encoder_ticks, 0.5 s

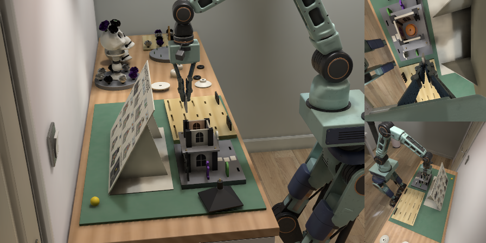R joints -4 21 -5 96 2 63 87, 519 0 218, 1 0 -100, 100 4 1, 4. Torso joints 382. Base. Camera 637 1653 918, -6 -90 -43, -100 8 -4
2003,2281,1993,3140,2066,2767,3032,4,382,0,0,2048

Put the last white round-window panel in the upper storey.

1918,2303,2053,3079,2048,2808,3187,0,382,0,0,2048
